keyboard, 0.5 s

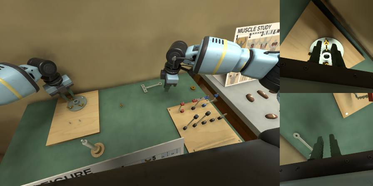R 143 430 371, 0 100 0, -4 0 -100, 17. L -405 484 352, 0 100 -1, 69 0 72, 25. Base. Head -10 52. Camera 531, 0 79 62, 100 0 0

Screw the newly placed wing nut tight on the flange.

L> f6 x25
